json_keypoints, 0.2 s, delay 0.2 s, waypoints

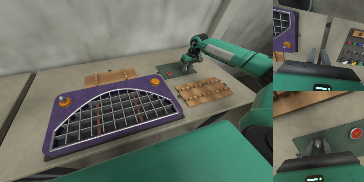R 594 -541 872, 0 1 -100, 10 99 1, 31. L 413 482 1107, 0 0 -100, -1 100 0, 22. Base. Head -17 50. Camera 127 -22 1344, 61 -19 -77, -29 -96 0
{"right": {"points": [593.4, -542.7, 991.9, 591.4, -566.6, 871.6, 596.5, -516.1, 872.2]}, "left": {"points": [412.7, 482.0, 1227.5, 413.0, 503.4, 1107.5, 413.2, 461.0, 1107.4]}, "base": [0.0, 0.0, 0.000], "head": [-0.296, 0.874]}

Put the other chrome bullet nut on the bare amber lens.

{"right": {"points": [593.3, -542.5, 997.5, 592.1, -559.8, 877.3, 595.9, -522.6, 877.8]}, "left": {"points": [413.9, 483.1, 1227.5, 413.0, 503.4, 1107.3, 413.3, 461.0, 1107.7]}, "base": [0.1, 0.1, 0.000]}
